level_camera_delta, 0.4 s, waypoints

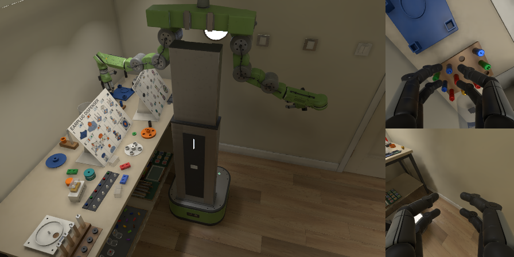R 635 995 1446, -32 54 78, 93 0 38, 40, tips 18 -28 147, 18 28 146, -18 28 146, -18 -28 147. L -628 1025 1662, 1 100 0, 63 0 -78, 28, tips 18 22 147, 18 -22 146, -18 -22 146, -18 22 146. Base. Camera 1150, -1 64 77, 100 1 0

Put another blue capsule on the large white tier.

R500500501500500500501t500501500i500500500m500500500r500500499 L498565500500494501499t500500500i500500500m500500500r500500500 B500500500
